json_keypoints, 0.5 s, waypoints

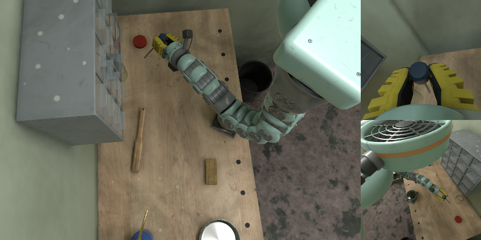R 215 -416 1145, -21 -94 -28, -87 31 -40, 23. Camera 565 -49 1980, -20 -16 -97, -64 77 1
{"arm": {"points": [240.2, -303.7, 1178.0, 233.7, -422.9, 1153.4, 196.7, -409.7, 1136.5]}}

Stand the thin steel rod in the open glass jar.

{"arm": {"points": [224.3, -343.6, 1155.9, 243.0, -462.3, 1144.4, 222.9, -461.3, 1129.4]}}
